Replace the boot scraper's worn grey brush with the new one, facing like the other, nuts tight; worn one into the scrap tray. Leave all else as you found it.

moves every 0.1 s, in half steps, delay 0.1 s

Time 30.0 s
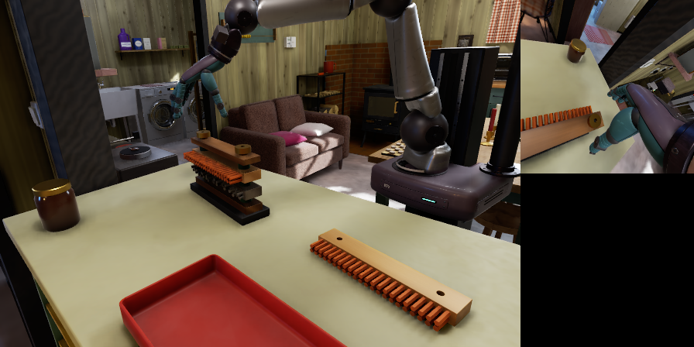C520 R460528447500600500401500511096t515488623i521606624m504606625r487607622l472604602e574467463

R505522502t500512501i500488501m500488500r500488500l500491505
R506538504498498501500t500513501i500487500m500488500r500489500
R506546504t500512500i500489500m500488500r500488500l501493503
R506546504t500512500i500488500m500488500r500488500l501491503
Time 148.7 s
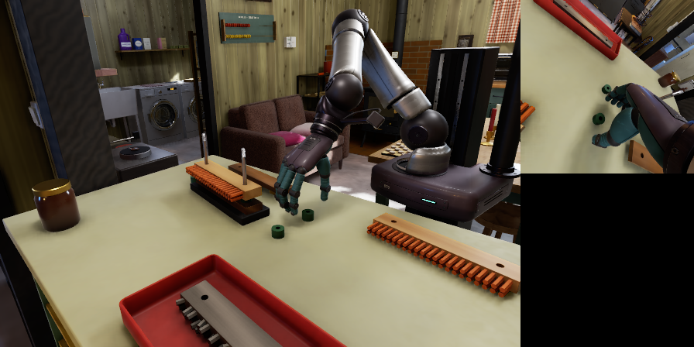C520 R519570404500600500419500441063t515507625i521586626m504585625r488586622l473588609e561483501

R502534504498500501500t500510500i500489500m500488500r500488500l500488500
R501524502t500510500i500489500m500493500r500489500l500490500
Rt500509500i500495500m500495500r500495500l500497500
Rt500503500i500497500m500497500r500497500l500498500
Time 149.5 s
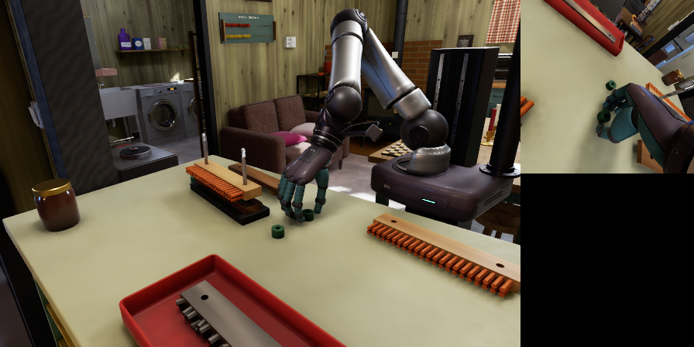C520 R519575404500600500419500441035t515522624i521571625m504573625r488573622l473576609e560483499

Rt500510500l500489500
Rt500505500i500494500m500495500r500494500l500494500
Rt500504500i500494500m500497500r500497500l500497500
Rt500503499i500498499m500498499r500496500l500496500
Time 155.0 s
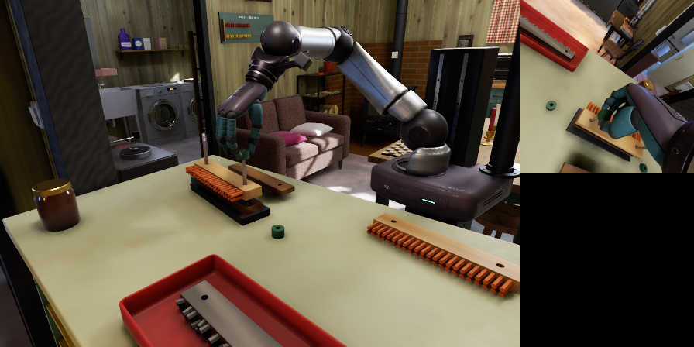C520 R487542411500600499419500441017t516531624i522564625m504563625r488559622l472560610e553493507

R502508499t501510497e494506501
R502520499e492508502
R502536499e490510503
R503546501e493510503
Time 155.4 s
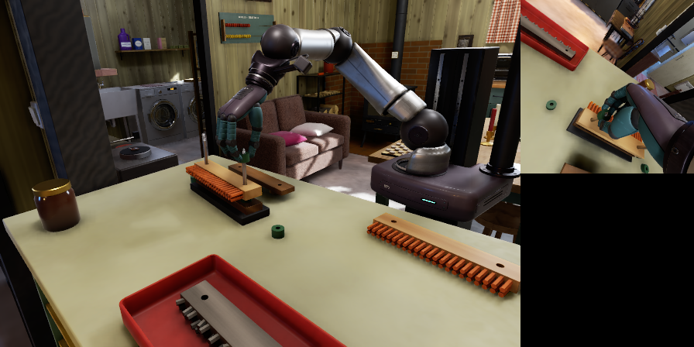C520 R487545411500600499419500441017t516531624i522564625m504562625r488559622l472560610e552494507

R503554501e492510502
R503554501e492510502
R504544500e492508502
R503530501e494506501
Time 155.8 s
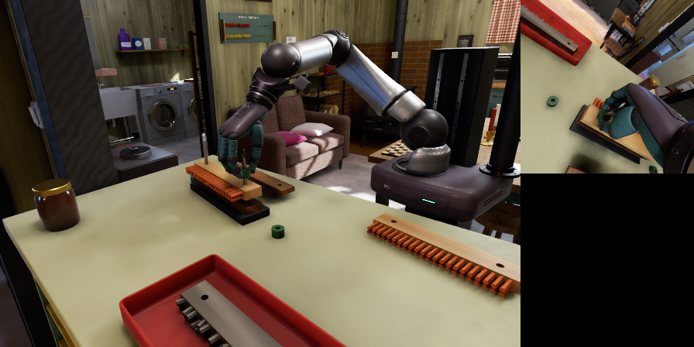C520 R487555411500600500419500441017t516531624i522564625m504562625r488559622l472560610e551496507

R503516501e496504500
Re497502499
R503500501
hold
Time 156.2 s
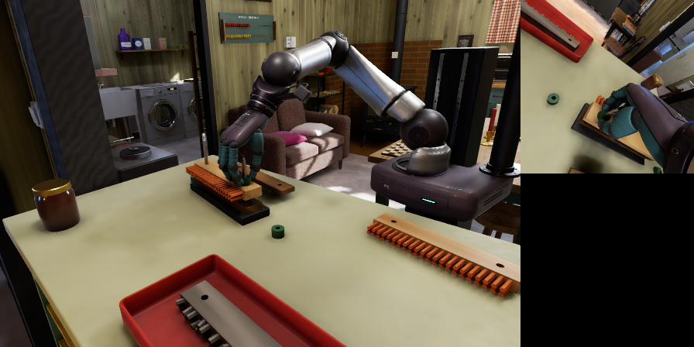C520 R487557411500600499419500441017t516531624i522564625m504562625r488559622l472560610e550496508

hold
Rt500506498i500497499m500498499
R503496501t500499500i500499500m500499500
Rt500498500i500502500m500502500r500502500l500502500
R503494501t500496500i500504500m500504500r500505500l500505500
R503484501t500490500i500511500m500511500r500511500l500515500
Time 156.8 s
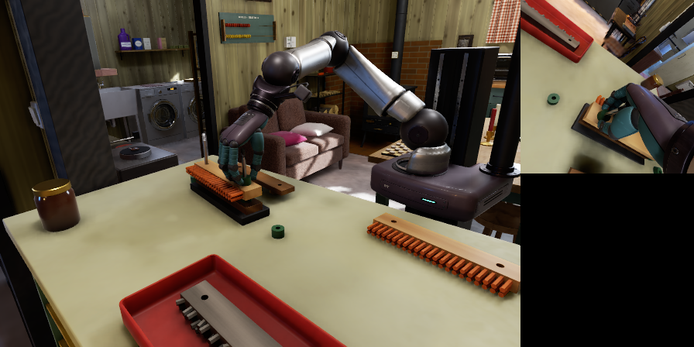C520 R487556411500600499419500441021t516528624i522565625m504564626r488560622l472561610e550496508

R503468501t499491500i500508500m500510500l500514500
R503440501t499494500r500511500e509490496
R503414501i499500500e513486494
R501404502e512484492
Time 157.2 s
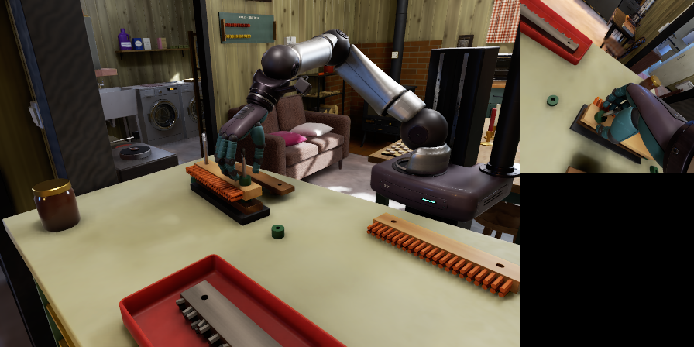C520 R487550411500600499419500441039t515520624i522574625m504574626r488572622l472575610e552495507

R497410508e511486495
R484426532e510496506
R470442559e508508521
R451460588e507522537
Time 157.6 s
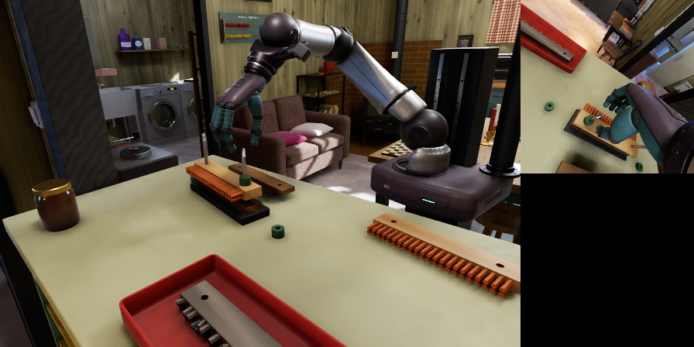C520 R485535414500600500419500441040t515519624i521573625m504574626r488575622l472576610e554493508

R442474605e505530542
R434488618e504538545
R433496620e500540542
R433504620e497542539
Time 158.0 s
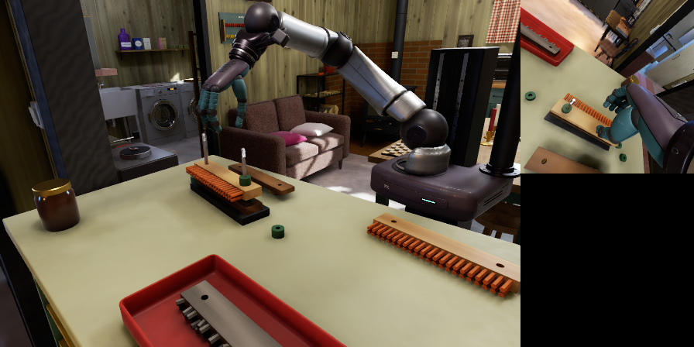C520 R475531432500600499419500441040t515519624i521573625m504574626r488575622l472576610e554499515

R433512620e495542536
R434524618e493546532
R435536615e491548528
R439552609e489552528
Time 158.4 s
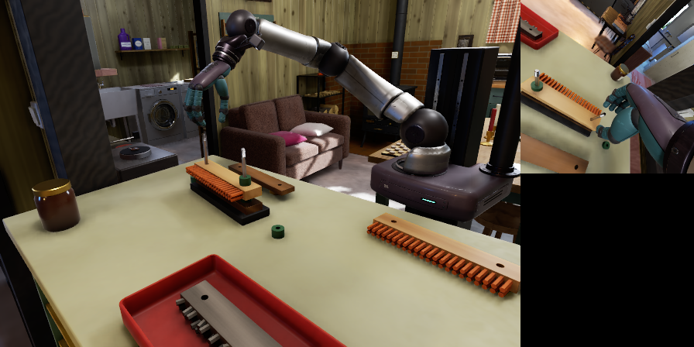C520 R463534453500600499419500441040t515519624i521573625m504574626r488575622l472576610e553507521

R445568602e489556528
R453586587e490560529
R461602572503502501500e493560528
R473610551e495560527
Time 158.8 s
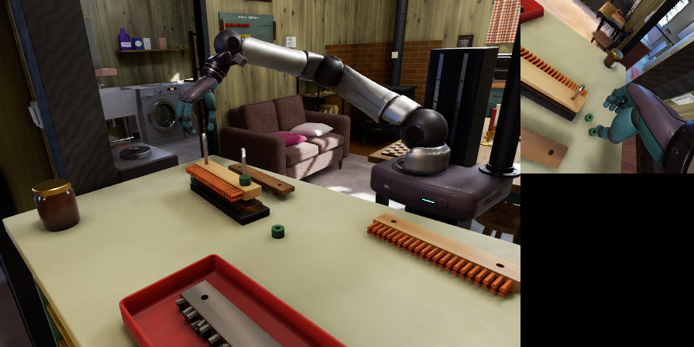C520 R454546470500600499419500441040t515519624i521573625m504574626r488575622l472576610e551517526

R482608533e498556523
R493588517
R499564507
R502538504
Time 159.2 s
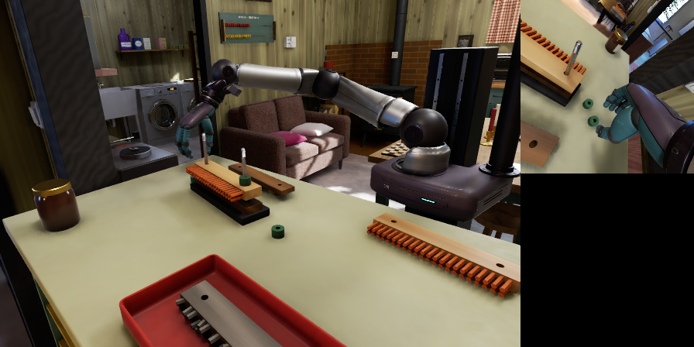C520 R450564475500600500419500442040t515519624i521573625m504574626r488575622l472576610e551525529

R503522501
hold
hold
hold
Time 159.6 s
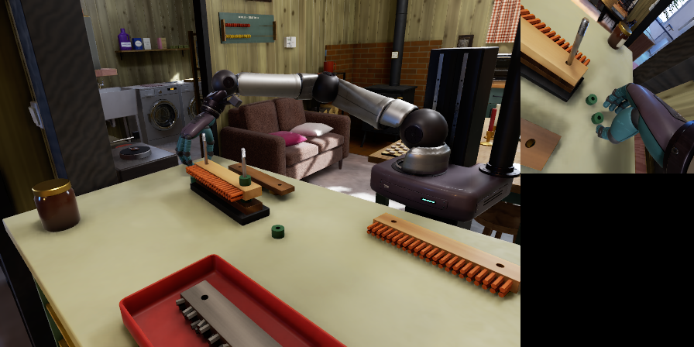C520 R450568476500600500419500442040t515519624i521573625m504574626r488575622l472576610e551526530

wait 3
R504498498
hold
hold
R502498499
hold
hold
R504510498t500502500i500499500m500499500r500499500
R505524497
R504534500t500501500
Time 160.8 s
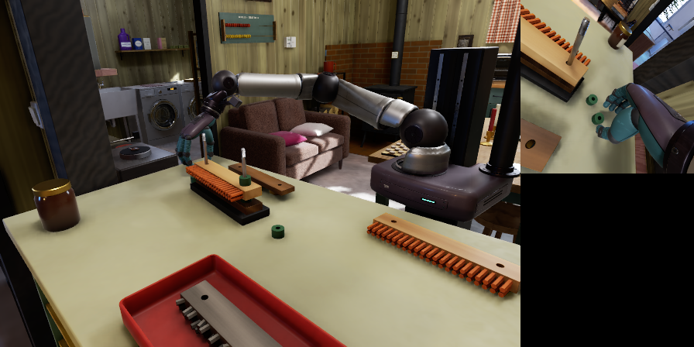C520 R450569475500600500419500442038t515520624i521573625m504574625r488574622l472576610e551527530

R504534500e499524507
R504524498e501520506
Re499512503
R502502499
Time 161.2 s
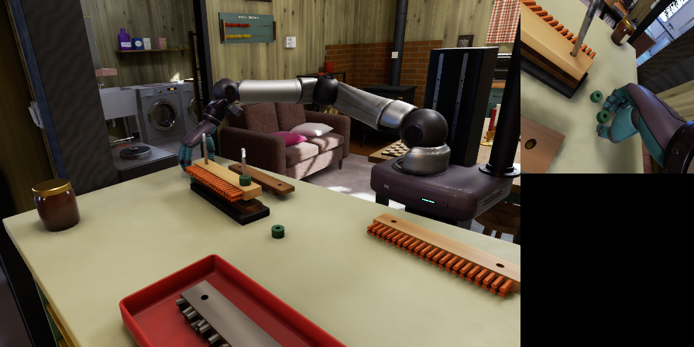C520 R451575475500600500419500442037t515521624i521573625m504573625r488574622l472576610e551530531

hold
hold
Rt500511500i500489500m500489500r500488500l500489500
Rt500504500i500498500m500499500r500493500l500494500
Rt500503500i500496500m500496500l500498499
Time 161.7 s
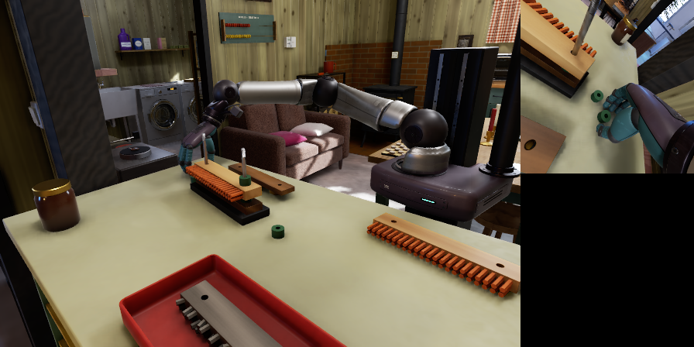C520 R451575475500600500419500442027t515526624i521567626m504568626r488568622l472570610e551530531

Rt500504500i500495500m500495500r500496499l501496500
Rt500504500i500495500m500494500
Rt500504500i500496500m500495500l500495500
Rt500502499i500498499m500499499r500495500l500494500
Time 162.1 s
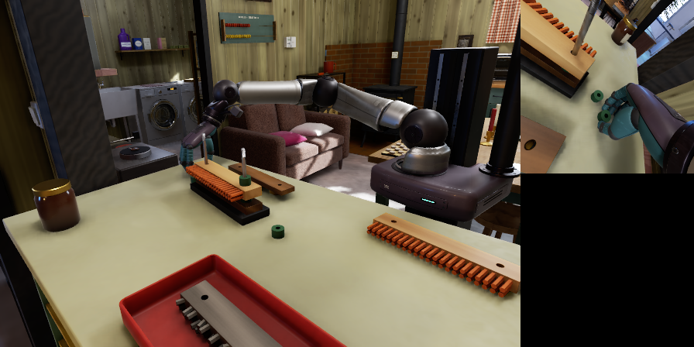C520 R451575475500600500419500442020t515528625i521564626m504564626r488563621l473565610e551530531

Rt500507498i500495499m500499499
Rt501510497i500494498m500498499
hold
R504496498t501510498i500493498m501497499r500499500l500499500
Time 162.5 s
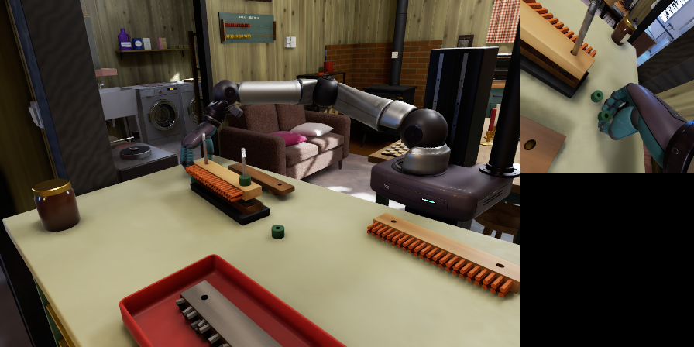C520 R451575475500600500419500442018t515530624i521563626m504563625r488559621l473560610e551530531

R504490498m501496499
R504476498r500499500
R503460501
R502436499
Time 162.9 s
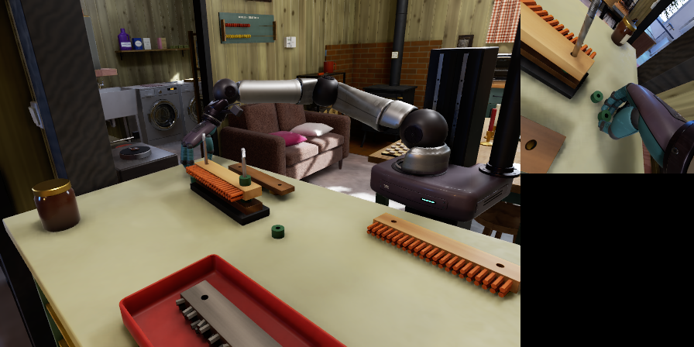C520 R451573475500600500419500442018t515530624i522563625m504563626r488558621l472560610e551528531

R505408496
R506384488t502508498i499494499m500497499e499452479
R510370484e496448473
R513368472
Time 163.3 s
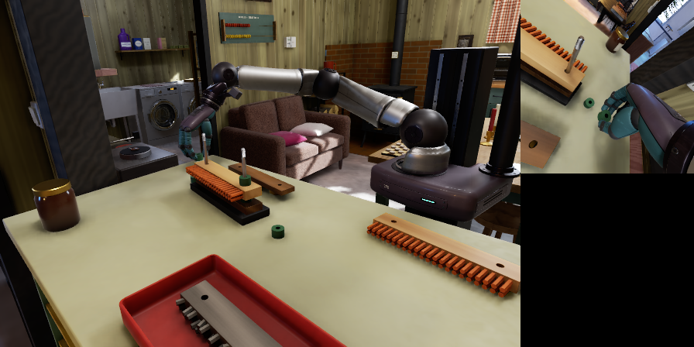C520 R451557474500600500419500442018t515530624i521563626m504563626r488557621l472560610e551520527

R520372457t501507498i499495498
R525388437t501506498m500498499
R533410416i500496498e497450461
R539442401i500495499
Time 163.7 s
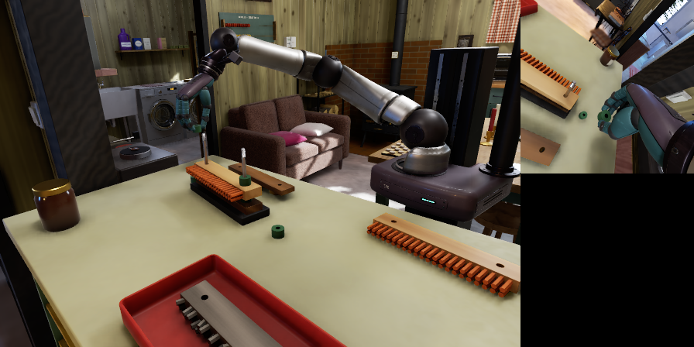C520 R454536467500600500419500442018t516530624i521563625m504563625r488557621l472560610e551510520

R541474396t501510497i500494498m500497499
R536500409t501512497i500493498
R527514436i500492498
R518520463m500496499l500499500
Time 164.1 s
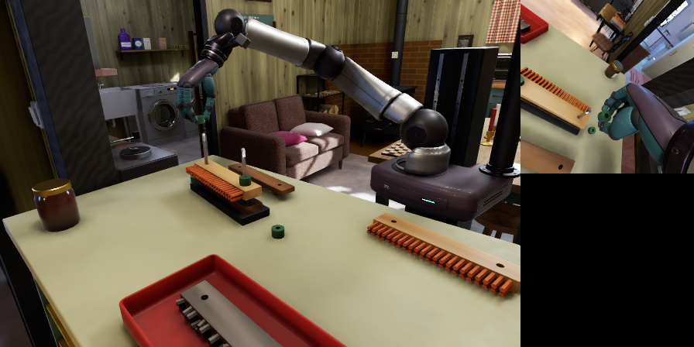C520 R460532450500600500419500442017t516530624i521563625m504563625r488557621l472560610e550505516

R510518484498500501500i499492498e496510506
R506512495e496512506
hold
Rt501510498i499493498
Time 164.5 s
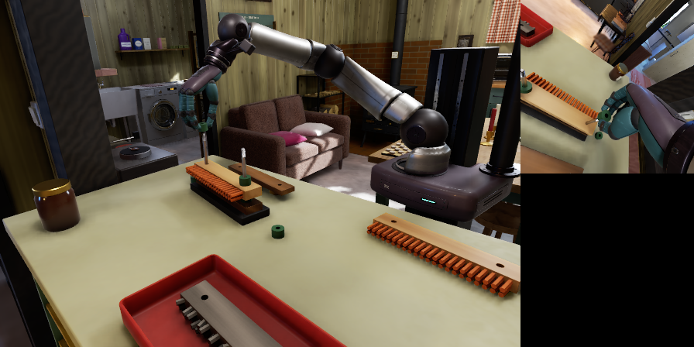C520 R461535447500600500419500442017t516530624i521563626m504563626r488557621l472559610e550506517

Rt501509498m500497499
hold
Rt501508498i500494498
R502500499t501507499i500495499m501498499
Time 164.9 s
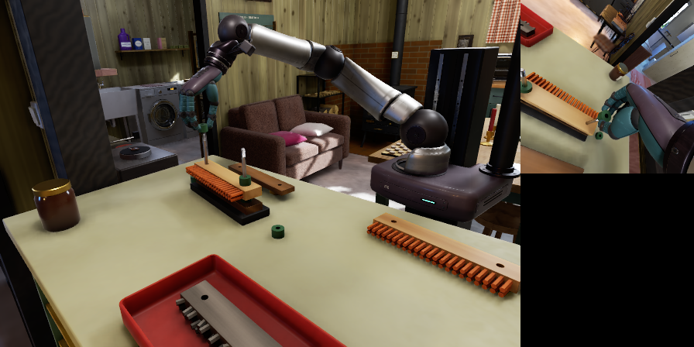C520 R461535447500600500419500442017t516530624i521563626m504563626r488557621l472559610e550506517

R503502501t501506499
R503504501
R505506502t500505498i500496498m500499499
R504506500t500504499i500497499
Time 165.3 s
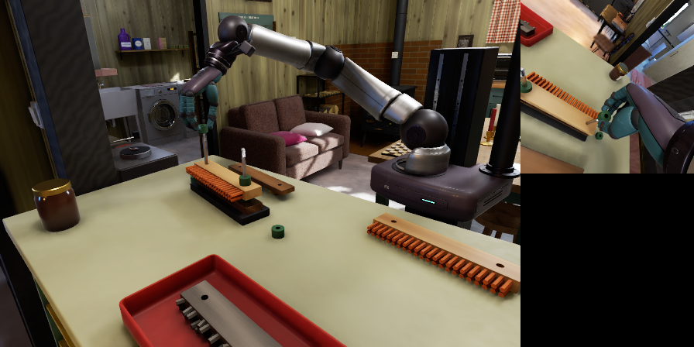C520 R461536447500600500419500442018t516530625i521563626m504563625r488557621l472559610e550506517

R503506501
R502506499t501508498i500495499m500498499
Rt501512497i499493498m500497499
hold
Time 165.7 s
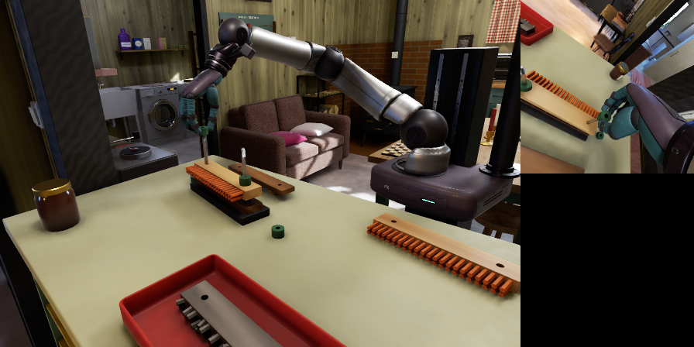C520 R461537447500600500419500442018t515530624i521562626m504563625r488557621l472559610e550507518

Ri499493498m500496499r500499500
hold
Rt501510497
Rm500497499
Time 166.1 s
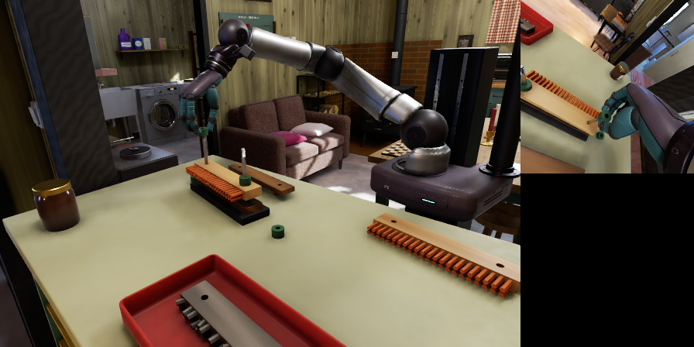C520 R461538447500600500419500442017t515530624i521562626m504563625r488557621l472559610e550507518

R504500500t501509498
R504504500
R505510502
R504514500i500494498
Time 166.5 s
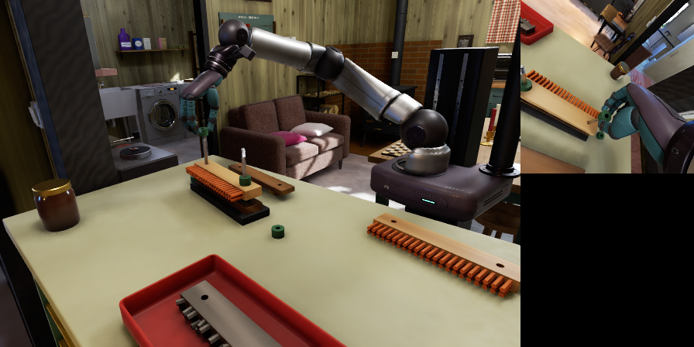C520 R461538447500600500419500442017t515530624i521562626m504563625r488556621l472559610e550507518

R504518500t501508498
R503518501
R503516501t501507498i500495499m500498500
hold
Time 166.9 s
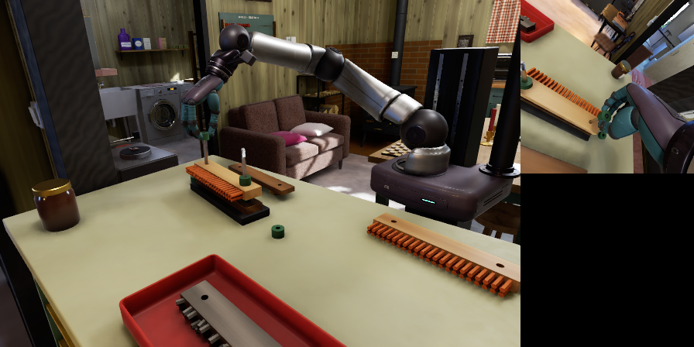C520 R461541447500600500419500442017t515530624i521562625m504563625r488556621l472559610e550508519

hold
hold
Rt501506499
hold
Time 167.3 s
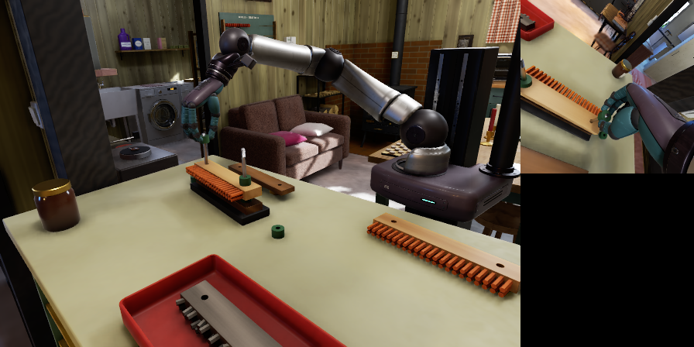C520 R461542447500600500419500442018t515530624i521563626m503563626r488556621l472559610e550508519

Rt501505499i499495499
R503508501i499496499
R502520499t501504499m501499499
R502536499i500497499
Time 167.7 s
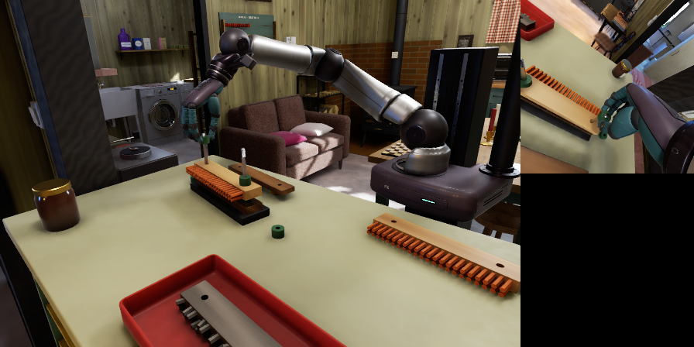C520 R461544447500600500419500442018t516529625i521562626m504563626r488556621l472559610e550508519

R502546499t501503499e494520512
R504552500t501504499m500499500e495524513
R504554500t501507499i500496499m500498500
R504544500t501510497i500495498
